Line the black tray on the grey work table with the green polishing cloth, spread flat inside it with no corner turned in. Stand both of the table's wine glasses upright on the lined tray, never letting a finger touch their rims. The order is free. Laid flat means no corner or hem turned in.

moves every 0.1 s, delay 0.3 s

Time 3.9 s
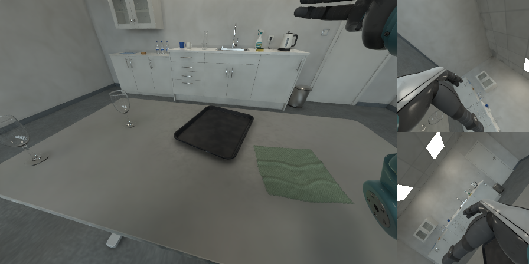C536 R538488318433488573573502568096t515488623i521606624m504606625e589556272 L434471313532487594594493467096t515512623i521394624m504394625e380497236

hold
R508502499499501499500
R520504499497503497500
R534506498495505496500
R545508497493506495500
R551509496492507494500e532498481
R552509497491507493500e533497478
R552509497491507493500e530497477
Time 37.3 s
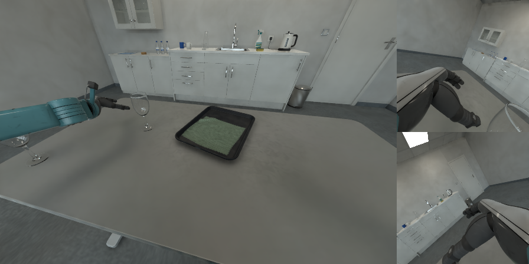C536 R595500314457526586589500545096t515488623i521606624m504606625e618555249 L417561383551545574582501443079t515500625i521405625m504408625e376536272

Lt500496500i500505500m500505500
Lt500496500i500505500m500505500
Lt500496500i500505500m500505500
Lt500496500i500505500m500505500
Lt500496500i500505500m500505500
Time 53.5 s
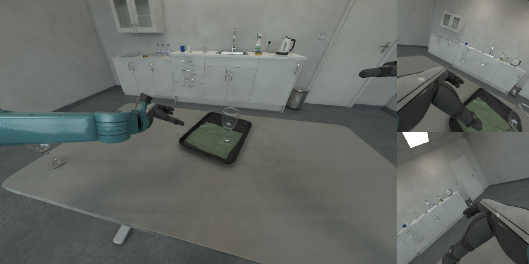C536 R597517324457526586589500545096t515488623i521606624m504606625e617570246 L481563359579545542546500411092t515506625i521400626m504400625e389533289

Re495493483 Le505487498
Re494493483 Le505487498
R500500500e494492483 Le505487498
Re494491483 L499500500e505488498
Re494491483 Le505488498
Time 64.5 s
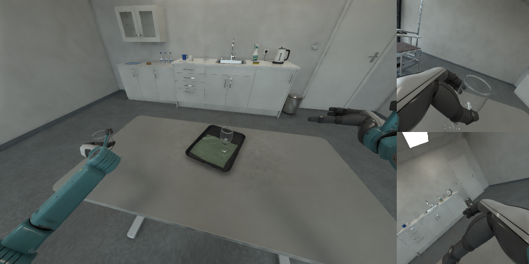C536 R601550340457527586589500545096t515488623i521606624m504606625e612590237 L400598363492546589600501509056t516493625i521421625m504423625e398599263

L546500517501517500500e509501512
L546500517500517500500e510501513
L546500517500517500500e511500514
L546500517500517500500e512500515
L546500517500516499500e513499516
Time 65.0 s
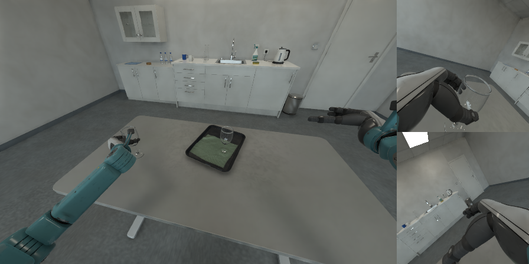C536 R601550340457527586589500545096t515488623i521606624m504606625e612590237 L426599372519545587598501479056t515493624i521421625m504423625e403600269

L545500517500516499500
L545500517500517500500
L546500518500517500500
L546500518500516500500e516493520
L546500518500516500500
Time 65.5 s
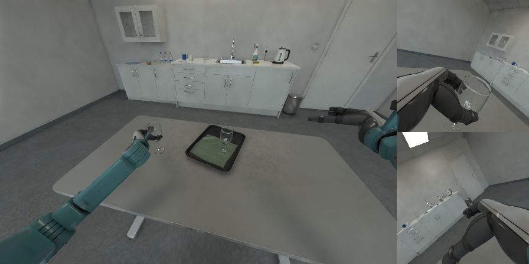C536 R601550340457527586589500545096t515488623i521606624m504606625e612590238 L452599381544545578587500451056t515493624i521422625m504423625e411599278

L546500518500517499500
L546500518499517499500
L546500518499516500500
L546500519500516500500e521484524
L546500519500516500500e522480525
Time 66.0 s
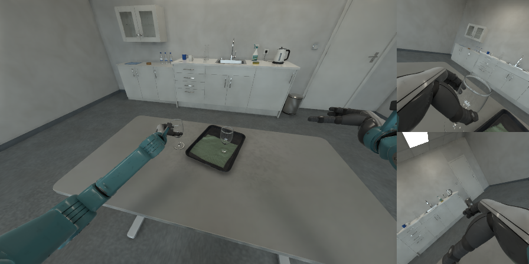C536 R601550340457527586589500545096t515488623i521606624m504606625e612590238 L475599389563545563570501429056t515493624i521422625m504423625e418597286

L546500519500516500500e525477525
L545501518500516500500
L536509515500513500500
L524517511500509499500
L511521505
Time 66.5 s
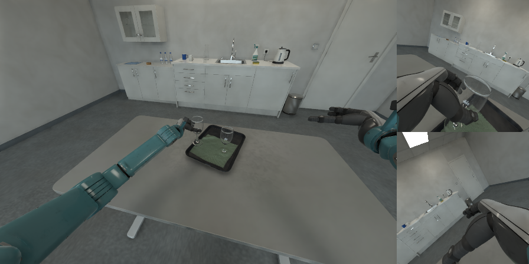C536 R601550340457527586589500545096t515488623i521606624m504606625e612590238 L504599399580546539543500410056t515493624i521422625m504423625e434584301

L502519502
L499514500
L500509500
hold
L500502500
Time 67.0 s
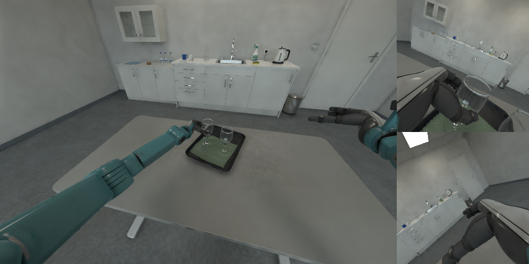C536 R601550340457527586589500545096t515488623i521606624m504606625e612590238 L513608402584545530533500406056t515493624i521422625m504423625e442582304

L499501500
hold
Lt501488500i500508499m501503500
Lt500496500i500503500m500501500
Lt500501500i500499500m500499500
Lt500501500i500499500
Lt500502500i500498500m500498500
Lt500502500i500498500m500497500
Lt500505500i500493500m500493500
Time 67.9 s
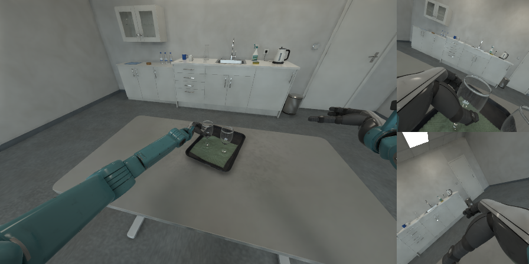C536 R601550340457527586589500545096t515488623i521606624m504606625e612590238 L513609402584545530533500406059t515495624i521420625m504422625e442582303

Lt500509500i500486500m500485500
Lt500513499i500485500m500481500
Lt500511499i500485500m500483500
Lt500506499
Lt500501500
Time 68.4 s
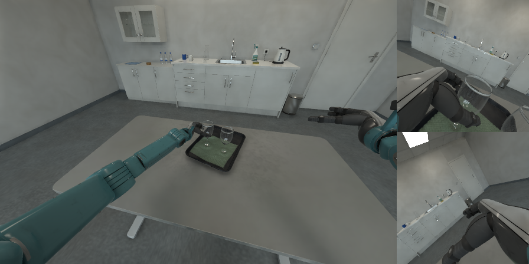C536 R601550340457527586589500545096t515488623i521606624m504606625e612590238 L513609402584545530533500406078t515503625i521409626m504411625e442582303

L499500499t500498501
L491499495
L481498490
L472495487
L466493485
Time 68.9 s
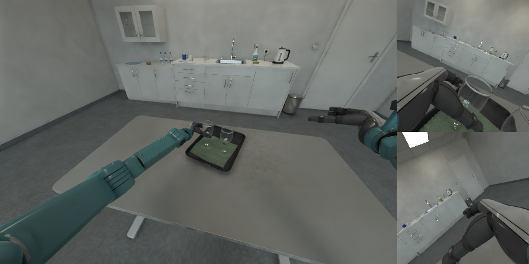C536 R601550340457526586589500545096t515488623i521606624m504606625e612590237 L511609401584545530534500406096t515509624i521398626m504398625e440583303

L461491484e454499488
L458490484
L458489484
L460490485
L468492489
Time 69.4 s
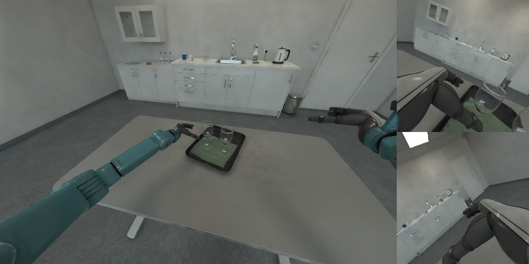C536 R601550340457526586589500545096t515488623i521606624m504606625e612590237 L493605394584545530534500406096t515509624i521399626m504398625e419585297

L478494492
L489497496
hold
hold
hold
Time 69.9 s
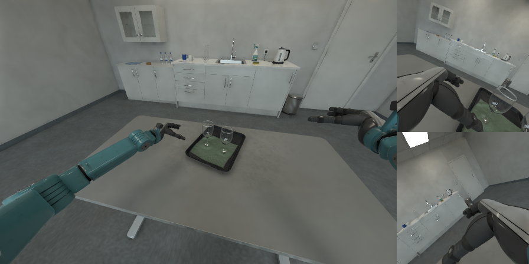C536 R601550340457526586589500545096t515488623i521606624m504606625e612590237 L478602388584545530534500406096t515509624i521399626m504397625e405582291

hold
hold
hold
hold
hold
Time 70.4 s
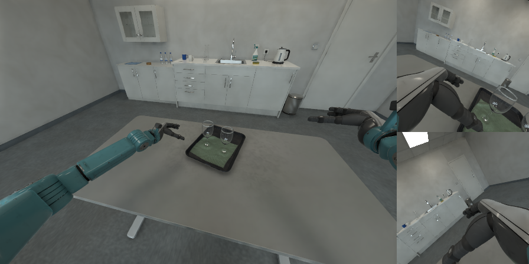C536 R601550340457527586589500545096t515488623i521606624m504606625e612590238 L478602388584545530533500406096t515509624i521399626m504397625e404582291

hold
hold
hold
hold
hold
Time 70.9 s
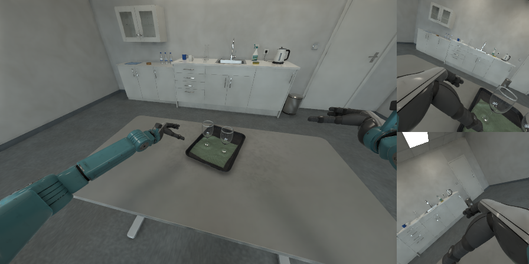C536 R601550340457526586589500545096t515488623i521606624m504606625e612590238 L478602388584545530533500406096t515509624i521399626m504397625e404582291

done
